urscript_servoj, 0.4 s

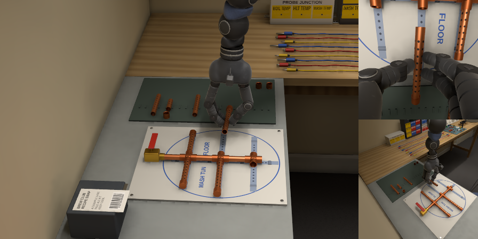R joints 106 31 -104 111 -74 11 144, 713 -62 67, 2 11 -99, 90 43 6, 9, tips 0 -16 176, 15 15 177, -15 15 177. Torso joints 551. Base. Camera -17 1129 913, 51 -68 -52, -82 -58 -5
servoj([1.8585, 0.5429, -1.8147, 1.9336, -1.2900, 0.1909, 2.5201])
rq_move(241)
set_thumb([0.000, -0.016, 0.176])
set_index([0.015, 0.015, 0.177])
set_middle([-0.015, 0.015, 0.177])
set_torso([0.551])
set_base([0.000, 0.000, 0.0000])

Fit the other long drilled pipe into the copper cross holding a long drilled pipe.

servoj([1.8988, 0.3957, -1.9282, 1.8870, -1.2790, 0.2050, 2.5505])
rq_move(255)
set_thumb([0.000, -0.001, 0.169])
set_index([0.015, 0.003, 0.173])
set_middle([-0.015, 0.003, 0.173])
set_base([0.000, 0.000, -0.0006])
